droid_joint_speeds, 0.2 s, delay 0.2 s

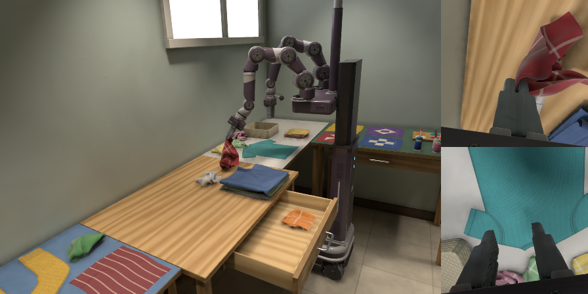R joints -29 23 37 102 0 18 28, 354 -25 1012, 0 0 -100, -2 100 0, 41. L joints 31 34 38 104 1 -31 71, 430 414 984, 49 30 -82, -83 -14 -54, 2. Torso joints 863. Base. Camera -476 1810 1485, 54 -78 -32, -83 -55 -7

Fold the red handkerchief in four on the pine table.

[0.00, 0.00, 0.00, 0.00, 0.00, 0.00, 0.00, 0.56, -0.05, -0.26, -0.24, 0.09, 0.07, 0.64, -0.52, 0.95, 0.000, 0.000, 0.000, 0.00]
